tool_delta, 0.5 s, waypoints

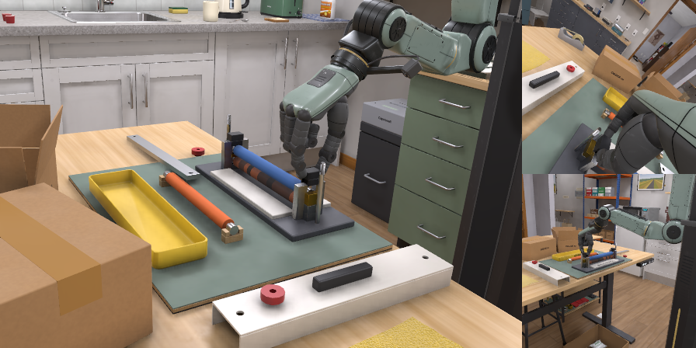R 98 311 855, -3 100 -2, -85 -4 -53, 10, tips 19 34 148, 21 74 150, 8 52 81, -13 49 72. Base. Camera 421, 2 36 93, 100 -5 0

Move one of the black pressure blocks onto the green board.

R513495431500499505490t502525492i504475491m500501496r500502496 B500500500
